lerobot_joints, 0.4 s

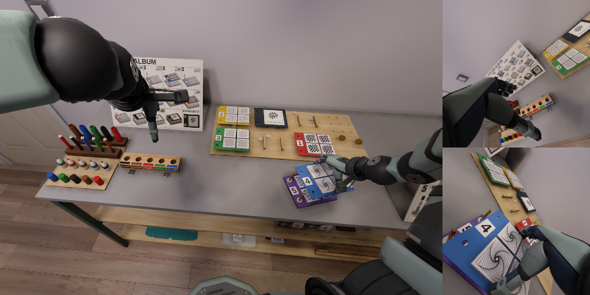R joints 145 37 -40 121 -29 12 -53, 393 -434 882, 0 0 -100, 100 1 0, 81, tips 13 -20 98, 18 95 101, 3 97 101, -12 110 92. L joints 158 13 53 109 53 -19 3, 476 60 1153, 0 0 -100, -100 0 0, 81, tips 13 10 103, 18 -89 104, 3 -89 105, -11 -90 102. Torso joints 729. Base. Camera 128 -18 1457, 62 -13 -77, -21 -98 0
{"right_j1.pos": 145.5, "right_j2.pos": 36.7, "right_j3.pos": -40.5, "right_j4.pos": 120.5, "right_j5.pos": -28.9, "right_j6.pos": 11.8, "right_j7.pos": -53.2, "right_grip.pos": 100, "right_thumb_x.pos": 13.1, "right_thumb_y.pos": -20.3, "right_thumb_z.pos": 97.8, "right_index_x.pos": 17.7, "right_index_y.pos": 94.9, "right_index_z.pos": 100.9, "right_middle_x.pos": 3.5, "right_middle_y.pos": 97.1, "right_middle_z.pos": 101.5, "right_ring_x.pos": -11.8, "right_ring_y.pos": 109.7, "right_ring_z.pos": 92.0, "left_j1.pos": 157.7, "left_j2.pos": 12.9, "left_j3.pos": 53.1, "left_j4.pos": 109.4, "left_j5.pos": 53.2, "left_j6.pos": -19.1, "left_j7.pos": 3.0, "left_grip.pos": 100, "left_thumb_x.pos": 12.6, "left_thumb_y.pos": 10.3, "left_thumb_z.pos": 103.3, "left_index_x.pos": 17.8, "left_index_y.pos": -89.0, "left_index_z.pos": 104.3, "left_middle_x.pos": 3.4, "left_middle_y.pos": -89.5, "left_middle_z.pos": 105.3, "left_ring_x.pos": -10.6, "left_ring_y.pos": -90.1, "left_ring_z.pos": 102.1, "t1.pos": 729.0, "forward.pos": 0.0, "left.pos": 0.0, "turn_left.pos": 0.0}

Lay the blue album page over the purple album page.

{"right_j1.pos": 144.9, "right_j2.pos": 35.7, "right_j3.pos": -38.2, "right_j4.pos": 123.1, "right_j5.pos": -28.1, "right_j6.pos": 15.5, "right_j7.pos": -52.4, "right_grip.pos": 100, "right_thumb_x.pos": 12.9, "right_thumb_y.pos": -11.6, "right_thumb_z.pos": 101.4, "right_index_x.pos": 17.6, "right_index_y.pos": 89.4, "right_index_z.pos": 103.0, "right_middle_x.pos": 3.5, "right_middle_y.pos": 92.3, "right_middle_z.pos": 102.7, "right_ring_x.pos": -11.7, "right_ring_y.pos": 109.9, "right_ring_z.pos": 91.9, "left_j1.pos": 157.7, "left_j2.pos": 12.9, "left_j3.pos": 53.1, "left_j4.pos": 109.5, "left_j5.pos": 53.2, "left_j6.pos": -19.1, "left_j7.pos": 3.0, "left_grip.pos": 100, "left_thumb_x.pos": 12.6, "left_thumb_y.pos": 10.3, "left_thumb_z.pos": 103.3, "left_index_x.pos": 17.8, "left_index_y.pos": -89.0, "left_index_z.pos": 104.3, "left_middle_x.pos": 3.4, "left_middle_y.pos": -89.5, "left_middle_z.pos": 105.3, "left_ring_x.pos": -10.6, "left_ring_y.pos": -90.1, "left_ring_z.pos": 102.1, "t1.pos": 729.0, "forward.pos": 0.0, "left.pos": -0.1, "turn_left.pos": 0.0}
